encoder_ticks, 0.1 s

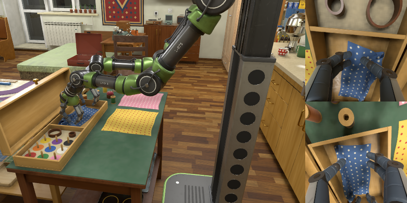R joints -15 26 69 -17 -58 -153, 679 -92 825, 0 0 -100, -99 13 0, 50, tips 0 -34 145, 12 33 147, -12 33 147. L joints -13 28 63 -10 -52 -165, 691 93 807, 0 0 -100, 100 -2 0, 20, tips 0 19 144, 12 -19 146, -12 -18 146. Torso joints 637. Base. Camera 178 1027 1371, 11 -90 -42, -99 -13 1
1880,2347,2827,1855,1388,303,50,0,-34,145,12,33,147,-12,33,147,1898,2367,2761,1938,1459,174,20,0,19,144,12,-19,146,-12,-18,146,637,0,0,2048

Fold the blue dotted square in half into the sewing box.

1878,2348,2801,1845,1409,320,50,0,-34,146,12,33,147,-12,33,147,1898,2373,2720,1932,1494,182,0,0,10,141,12,-11,144,-12,-11,144,637,0,0,2048
